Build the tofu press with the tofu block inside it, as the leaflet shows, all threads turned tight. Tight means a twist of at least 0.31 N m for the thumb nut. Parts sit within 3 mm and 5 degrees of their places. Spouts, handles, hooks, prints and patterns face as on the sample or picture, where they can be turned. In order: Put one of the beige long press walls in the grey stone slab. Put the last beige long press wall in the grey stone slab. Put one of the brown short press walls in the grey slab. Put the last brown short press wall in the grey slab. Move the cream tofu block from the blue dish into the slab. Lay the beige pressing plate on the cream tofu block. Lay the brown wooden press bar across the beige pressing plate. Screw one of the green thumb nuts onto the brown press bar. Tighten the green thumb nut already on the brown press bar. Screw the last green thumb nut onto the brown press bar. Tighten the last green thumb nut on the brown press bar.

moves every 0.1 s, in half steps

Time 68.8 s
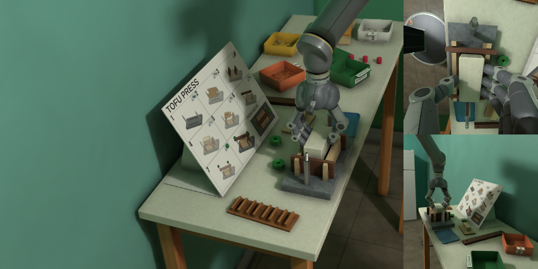C534 R554728572499600500409499542048t500463675i530534678m500534678r470534678e607582538

R500508500
R500510500
hold
hold
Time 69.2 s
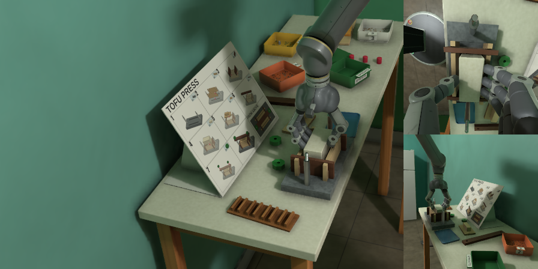C534 R554730572500600500409500542048t500463675i530534678m500534678r470534678e605583539

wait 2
Rt500505499m500497500
Rt500502500i500499500m500499500r500499500
Rt500499500i500501500m500501500r500501500
R500496500t500498500i500502500m500502500r500502500
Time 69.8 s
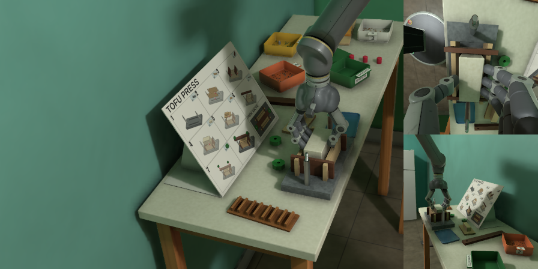C534 R554730572499600500409499542049t500462676i530535678m500535678r470535678e605582539

Rt500497500i500504500m500504500r500504500
Rt500495500i500505500m500506500r500506500
Rt500489500i500511500m500511500r500512500
Rt500490500i500510500m500510500
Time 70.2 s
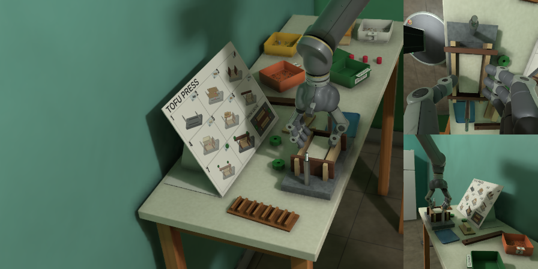C534 R554729572499600500409499542061t500457676i530541678m500541678r470541678e606582539

hold
Rt500496500
R500496500t500505500i500495500m500495500r500495500
R500484500t500512500i500488500m500488500r500488500
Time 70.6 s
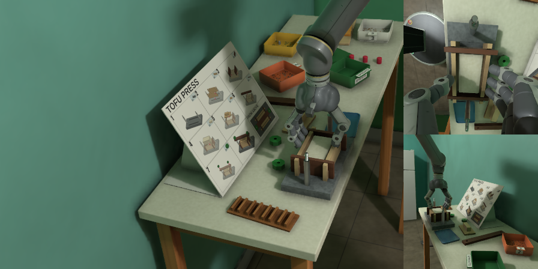C534 R554729572499600500409499542072t500451676i530547678m500547678r470547678e606582539

R501468504t500512500i500488500m500488500r500488500
R498452526500502500500t500507500i500494500m500494500r500494500
R495446549t500505499i500498499m500498499r500497499
R492458576500504500500t500503500i500497500m500497500r500496500
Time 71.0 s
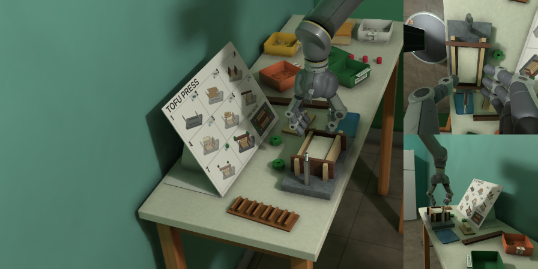C534 R553720577499600501409499542051t500462676i530536678m500536678r470536678e610580538

R488472596500506500500t500505500r500497500
R487486604t500511497i500494499m500494499r500494499
R488494606500504500500t500501500i500499500m500499500r500499500
R490504604500506500500t500506499i500496500m500496500r500495500
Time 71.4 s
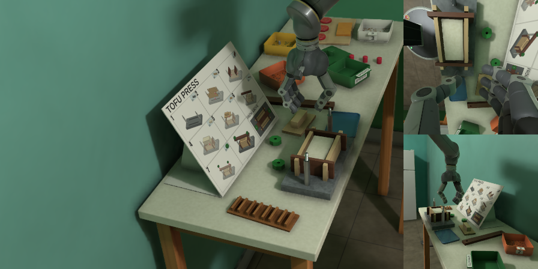C534 R551716597499600500411499545040t500469674i530532677m500532677r470532678e607584547

R491512603501506502500t500497502i500500501m500500501r500501501
R491528599501506502500t500497501
R491544592r500502500
R491566572501504502500
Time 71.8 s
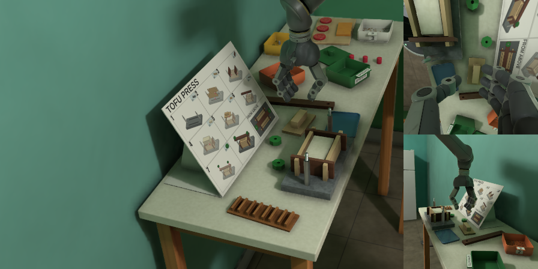C534 R549721621499600500413500549042t500467676i530532678m500532678r470532678e602595560

R494576548503504501500
R497566524503504501500
R497548507
R499530498
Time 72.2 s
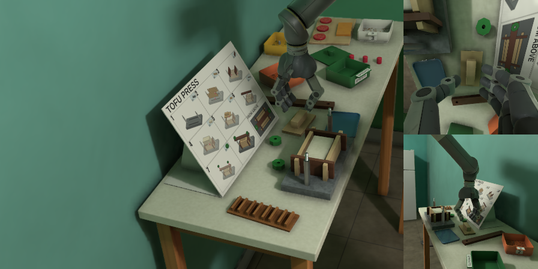C534 R548735629500600500414500552043t500466676i530532678m500532678r470532678e597604568

R501518497
R499508498
R499506498
hold
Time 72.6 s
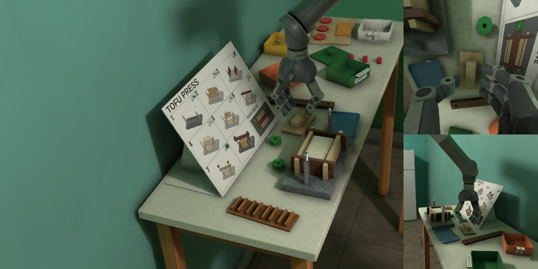C534 R548738628499600501414499552043t500466676i530532678m500532678r470532678e596606569

hold
hold
R500502500
R500506500
R500510500
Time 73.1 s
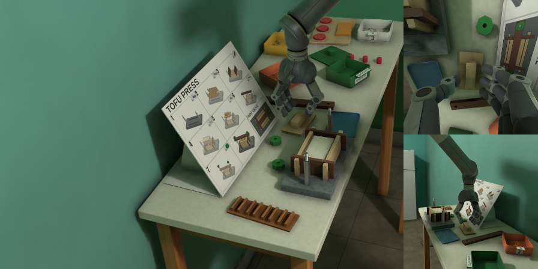C534 R548739628499600501414499552043t500466676i530532678m500532678r470532678e596606569

R500510500
R500510500501500502500
R500510500
R502510499
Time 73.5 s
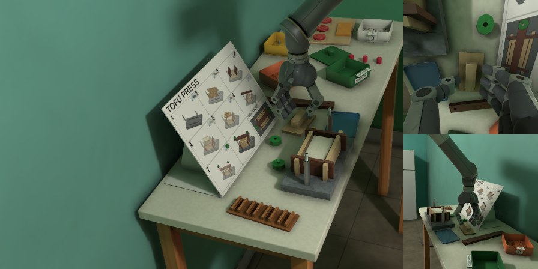C534 R548741628498600501414498551043t500466676i530532678m500532678r470532678e596607570

R500510500
R500510500
R500510500
R500510500
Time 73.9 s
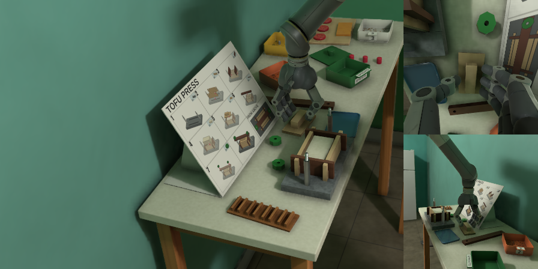C534 R548744628498600501414498551043t500466676i530532678m500532678r470532678e595608571

R500510500
R500510500
R501510502
R501506502
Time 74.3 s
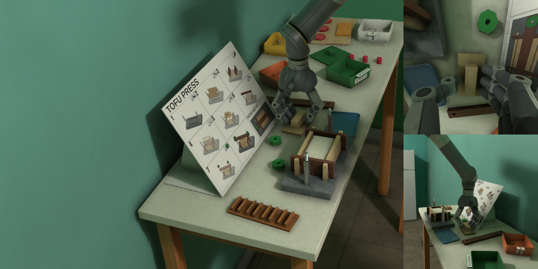C534 R548746628498600501414498551043t500466676i530532678m500532678r470532678e594609571

R500502500
hold
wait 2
Rt500504500i500495500m500495500r500495500
hold
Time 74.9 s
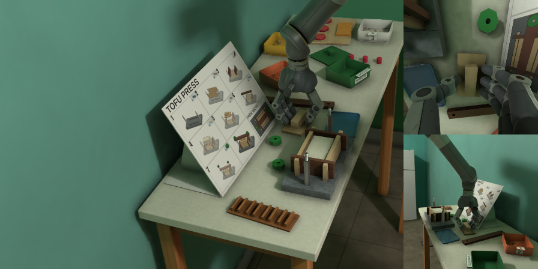C534 R548746628498600501414498551041t500467676i530531678m500531678r470531678e594610571

Rt500504500i500495500m500495500r500495500
Rt500504500i500495500m500495500r500495500
Rt500504500i500495500m500495500r500495500
Rt500504500i500495500m500495500r500495500
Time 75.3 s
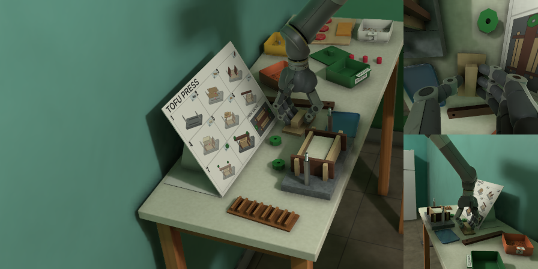C534 R548746628498600501414498551030t500471676i530524678m500525678r470525678e594610571

Rt500504500i500495500m500495500r500495500
Rt500504500i500495500m500495500r500495500
Rt500504500i500495500m500495500r500495500
Rt500501500i500499500m500499500r500499500
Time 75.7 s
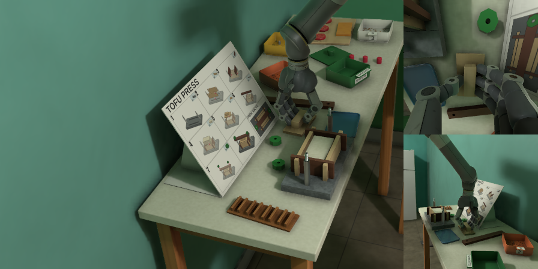C534 R548746628498600501414498551023t500474676i530520679m500520679r470520678e594610571

Rt500507497i500497498m500497498r500497498
Rt500515494i500493497m500493497r500494497
Rt500519492i500490496m500490496r500491496
Rt500518493r500491497
hold
Rr500491497
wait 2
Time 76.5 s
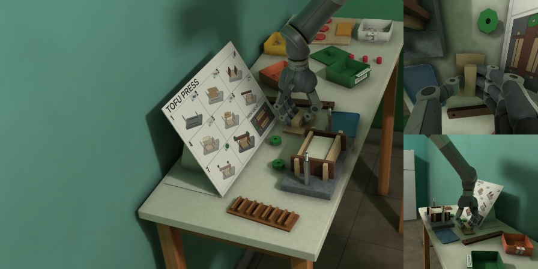C534 R548746628498600501414498551020t500476675i530519678m500519678r470520677e594610571

R500486500
R502468499
R501446497500498500500
R501428494
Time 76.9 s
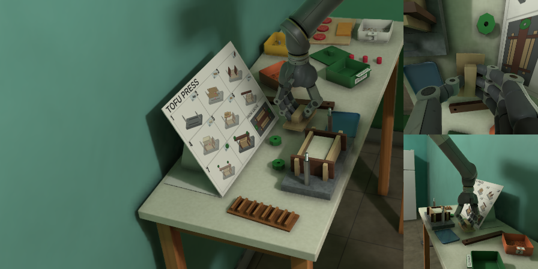C534 R548740628498600501414498551020t500476675i530519678m500519678r470520677e596606569

R500408486500496500500
R503398473
R505400455499496498500
R508412441499496498500
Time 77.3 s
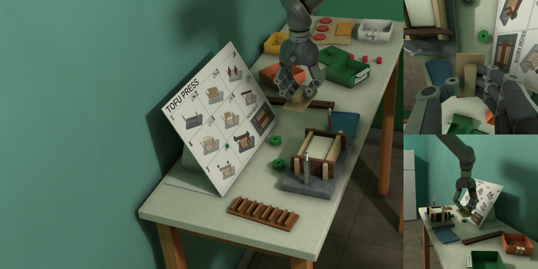C534 R548721624498600502413497549020t500476675i530519678m500519678r470520677e603593560

R509430421499496498500
R510450406499496498500
R511472397499496498500
R512492392499496498500
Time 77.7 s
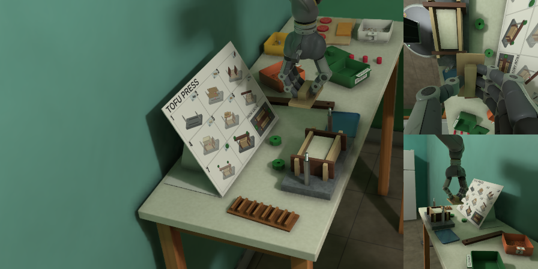C534 R551707603498600502411498546020t500476675i530519678m500519678r470520677e611582545

R513506389499496498500
R512518392497496499500
R510538403497496499500
R510554420499496498500
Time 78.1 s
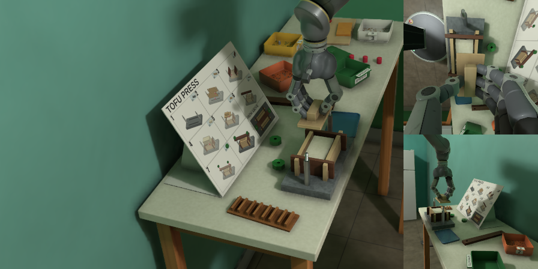C534 R553712580498600501410498543020t500476675i530519678m500519678r470520677e615577536

R506556449
R503548476
R501534494
R500522500
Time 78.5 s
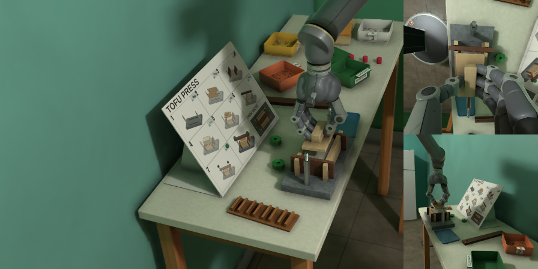C534 R554722573499600501410499543020t500476675i530519678m500519678r470520677e610579536

R500510500
R500504500
hold
hold
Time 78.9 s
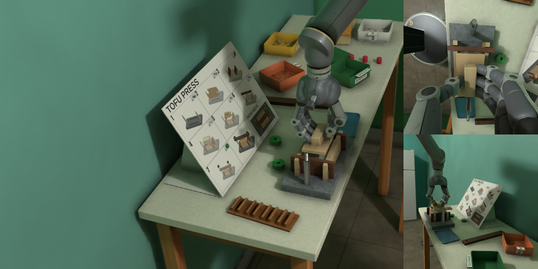C534 R554724572499600501410499543020t500476675i530519678m500519678r470520677e609580537

R500500500
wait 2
R500500500499500503500
R500500500499500506500
R500502500
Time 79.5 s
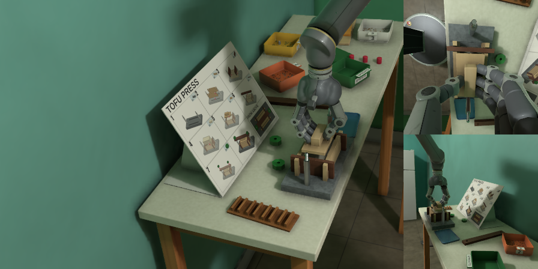C534 R554724572497600500410497542020t500476675i530519678m500519678r470520677e610580538

R500506500
R500508500
R500508500
R500508500
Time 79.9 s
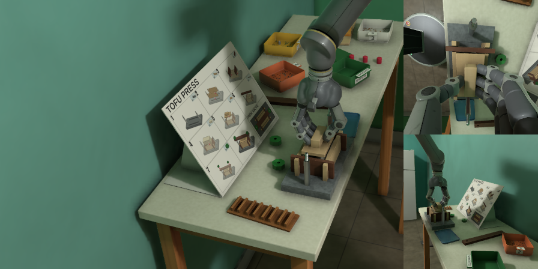C534 R554726572496600500410497543020t500476675i530519678m500519678r470520677e609580538

R500510500
R500510500
R500510500
R500508500
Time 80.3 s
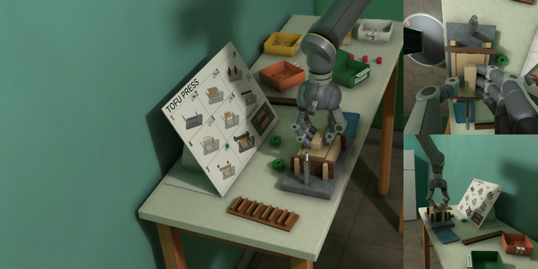C534 R554728572496600500410497543020t500476675i530519678m500519678r470520677e608581539

R500508500
hold
R500500500
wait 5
Rt500516495
R502498499t500508498i500495499m500496499r500496499
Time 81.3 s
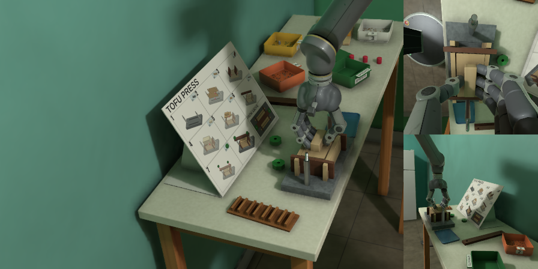C534 R554729572496600501410497543020t500476675i530519678m500519678r470519677e607582540

Rt500499500i500501500m500501500r500501500
R500498500t500499500i500502500m500502500r500502500
R500496500t500497500i500503500m500503500r500503500
R501482502t500497500i500504500m500503500r500503500
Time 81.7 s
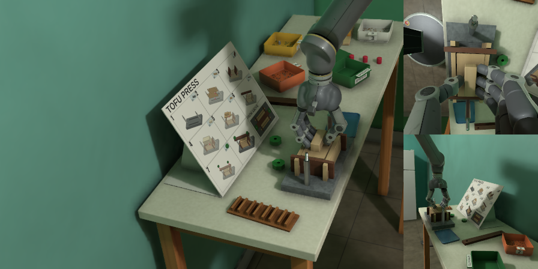C534 R554728572496600500410497543026t500473675i530522678m500522678r470522678e608581539

R501466504500502500500t500491500i500510500m500510500r500510500
R498460526500510500500t500490500i500512500m500512500r500512500
R495464549499518498500i500510500m500510500
R495474569499528498500
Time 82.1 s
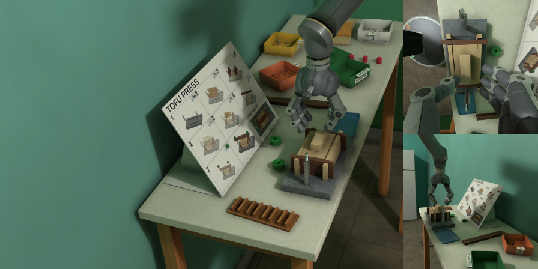C534 R553720580497600501414497551046t500464676i530534678m500534678r470534678e611580538

R496484578500534500500
R494490579500536500500m500501500r500501500
R494492579499538498500
R493494581501538497500
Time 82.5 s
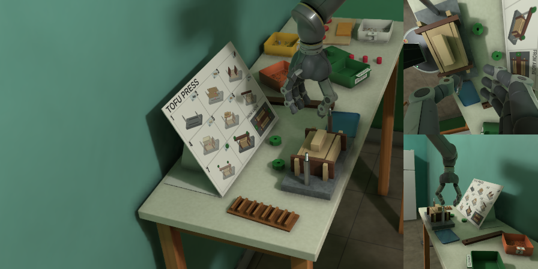C534 R552718598498600500432498573049t500463675i530535678m500535678r470535678e608583544

R494496582502538499500
R495498581500538500500
R495500581500536500500
R495500581500536500500
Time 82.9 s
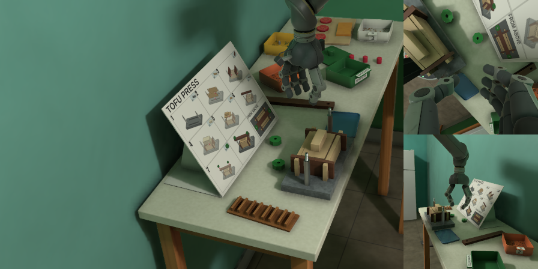C534 R551717615499600500455499590049t500463675i530535678m500535678r470535678e602589552

R494502579502538499500
R494504579503538501500
R493506581501536502500
R494508579500536500500
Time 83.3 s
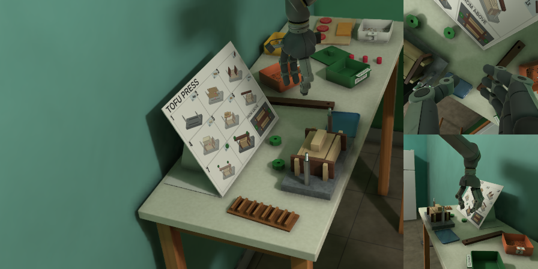C534 R550718633500600501483499599049t500463675i530535678m500535678r470535678e597598560

R495512581500538500500
R493518578500538500500
R495524577501536502500
R496536571501536502500
